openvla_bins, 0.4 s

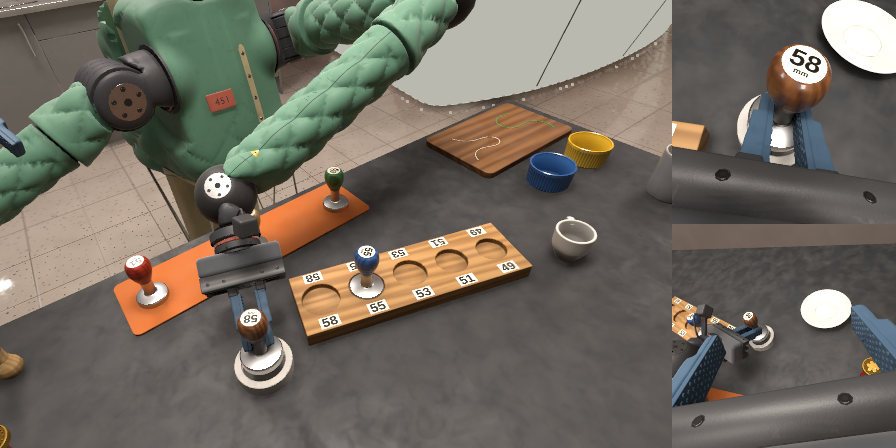R -367 -49 385, 79 61 -9, -53 59 -62, 110. L -103 152 541, 27 93 -24, -96 22 -18, 17. Camera 528, -5 -75 -65

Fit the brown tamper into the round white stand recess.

128 128 128 128 128 128 255 128 133 132 128 128 128 0
